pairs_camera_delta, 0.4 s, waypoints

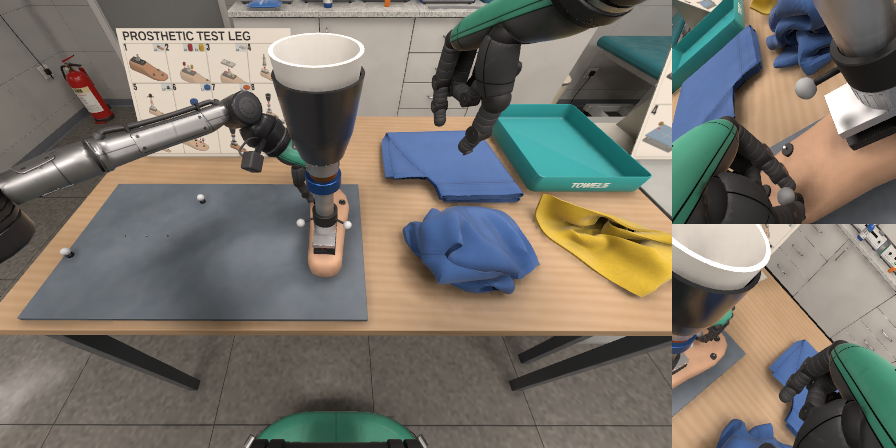R 130 -106 297, 0 64 77, -26 -74 62, 24, tips 15 20 124, 15 74 125, 6 44 74, -10 40 66, -22 39 59. L -42 -60 579, 3 63 78, -99 13 -6, 1, tips 16 -35 125, 16 -58 126, 6 -44 67, -10 -41 60, -21 -40 54. Base. Head 0 42. Camera 1268, 0 -64 -77

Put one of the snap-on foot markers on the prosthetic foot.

R: position x=+0 y=+0 z=+0 grip=+1 thumb thumb_x=+0 thumb_y=+0 thumb_z=+0 index index_x=-1 index_y=+0 index_z=+1 middle middle_x=+0 middle_y=+0 middle_z=-1 ring ring_x=+0 ring_y=+0 ring_z=-1 little little_x=+0 little_y=+0 little_z=+0 | L: position x=+0 y=+0 z=+0 grip=+3 thumb thumb_x=+0 thumb_y=+3 thumb_z=+0 index index_x=+0 index_y=-2 index_z=+0 middle middle_x=+0 middle_y=+0 middle_z=+0 ring ring_x=+0 ring_y=+0 ring_z=+0 little little_x=+0 little_y=+0 little_z=+0 | base forward=+0 left=+0 turn_left=+0.0
